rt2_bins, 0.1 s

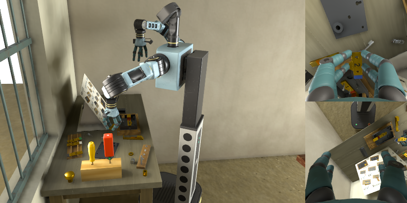R 324 -127 423, 0 0 -100, 0 100 0, 112, tips 19 -66 131, 19 66 131, -19 66 131, -19 -66 131. L 323 282 80, 1 1 -100, 100 2 1, 18, tips 19 18 130, 19 -17 131, -19 -23 131, -19 21 131. Base. Camera -387 1404 830, 34 -85 -40, -92 -38 2

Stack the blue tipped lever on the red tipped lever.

0 128 128 128 128 128 128 0 128 128 128 128 128 128 128 128 128 128 128 128 117 113 130 127 129 139 247 128 128 128 128 128 128 128 128 128 128 128 128 128 128 128
